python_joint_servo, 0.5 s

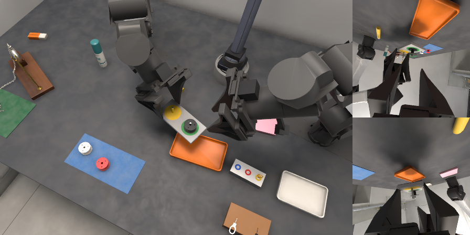R joints 42 -17 134 27 66 -28, 249 -62 886, 13 67 -73, -98 21 2, 55. L joints 38 -30 139 19 60 -18, 250 61 943, 25 -82 -52, 95 31 -3, 47. Camera 502 131 1385, -42 -28 -86, -54 84 -1
right.servo_j([0.731, -0.291, 2.331, 0.466, 1.146, -0.482])
right.gripper.move(0.055)
left.servo_j([0.658, -0.531, 2.418, 0.323, 1.050, -0.315])
left.gripper.move(0.047)

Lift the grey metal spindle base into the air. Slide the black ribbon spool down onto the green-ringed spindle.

right.servo_j([0.714, -0.017, 2.158, 0.486, 0.963, -0.779])
right.gripper.move(0.045)
left.servo_j([0.522, -0.658, 2.434, 0.496, 0.939, -0.414])
left.gripper.move(0.075)
